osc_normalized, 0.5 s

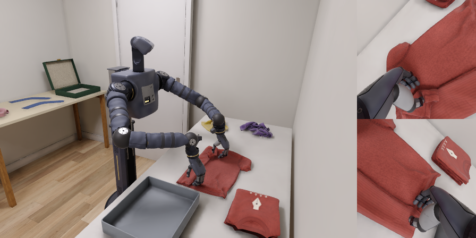R 546 -234 33, -42 -1 -91, 91 1 -42, 31, tips 15 24 124, 21 70 125, 4 70 125, -12 70 122, -27 72 109. L 572 60 35, -42 0 -91, -91 -1 42, 31, tips 15 -24 125, 21 -69 125, 4 -70 126, -12 -70 122, -28 -72 109. Base. Camera 939 -1148 742, -43 82 -36, 88 47 2

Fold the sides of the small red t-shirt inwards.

[0.135, 0.003, 0.164, 0.002, -0.197, 0.002, 0.39, 0.000, 0.012, 0.000, 0.000, -0.007, -0.003, 0.000, 0.000, 0.000, 0.000, -0.027, 0.001, 0.000, -0.032, 0.000, 0.161, 0.032, 0.165, 0.003, -0.202, -0.001, 0.31, 0.000, 0.013, 0.000, 0.000, -0.012, 0.000, 0.000, -0.012, 0.000, 0.000, -0.012, 0.000, 0.000, -0.012, 0.000, 0.000, 0.000, 0.000]
